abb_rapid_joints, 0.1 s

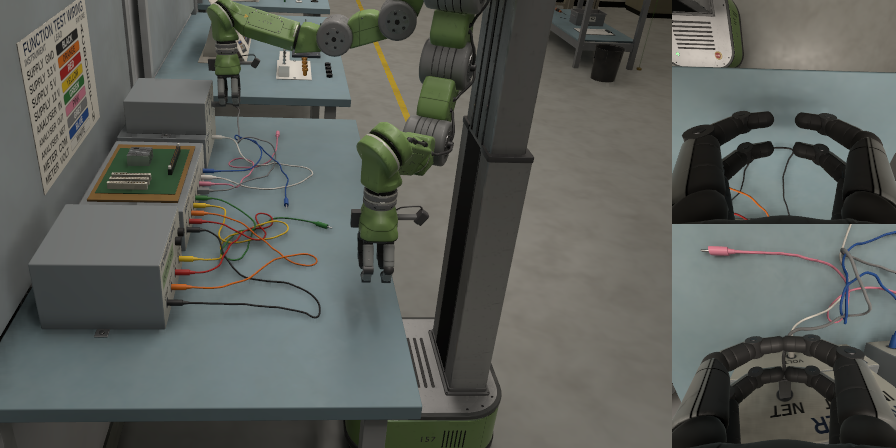R joints 10 17 41 44 136 136 31, 580 -254 120, -5 12 -99, 0 99 12, 0, tips 18 -5 130, 18 5 131, -18 8 129, -18 -8 129. L joints 64 -4 27 90 119 149 -35, 252 544 86, 0 0 -100, -1 100 0, 20, tips 18 18 131, 18 -18 130, -18 -19 130, -18 18 131. Torso joints 820. Base. Camera 411 1590 781, -7 -87 -49, -100 5 5
T_ROB_R: MoveAbsJ [9.7,17.3,41.0,44.5,135.9,135.7,31.0], vmax, fine, tool0;
T_ROB_R: g_MoveTo 0.0;
T_ROB_R: Set_thumb [18.4,-5.4,130.0];
T_ROB_R: Set_index [18.4,4.5,130.7];
T_ROB_R: Set_middle [-18.4,7.6,129.1];
T_ROB_R: Set_ring [-18.4,-8.2,129.3];
T_ROB_L: MoveAbsJ [64.0,-3.5,27.3,89.7,118.8,149.5,-35.1], vmax, fine, tool0;
T_ROB_L: g_MoveTo 20.2;
T_ROB_L: Set_thumb [18.2,18.1,130.5];
T_ROB_L: Set_index [18.4,-18.1,130.4];
T_ROB_L: Set_middle [-18.4,-18.5,130.4];
T_ROB_L: Set_ring [-18.4,18.0,130.5];
Set_torso [820.1];
Set_base [0.0,0.0,0.0];

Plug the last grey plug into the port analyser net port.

T_ROB_R: MoveAbsJ [8.8,8.6,50.5,48.5,129.3,141.8,26.8], vmax, fine, tool0;
T_ROB_R: g_MoveTo 18.8;
T_ROB_R: Set_thumb [18.6,-18.5,131.6];
T_ROB_R: Set_index [18.4,17.8,130.3];
T_ROB_R: Set_middle [-18.4,19.3,130.2];
T_ROB_R: Set_ring [-18.4,-19.0,130.5];
T_ROB_L: MoveAbsJ [64.4,-3.8,27.5,89.9,118.8,149.6,-35.5], vmax, fine, tool0;
T_ROB_L: Set_index [18.4,-17.8,130.3];
T_ROB_L: Set_middle [-18.4,-18.6,130.4];
T_ROB_L: Set_ring [-18.4,17.7,130.4];
Set_base [0.1,0.0,0.0];
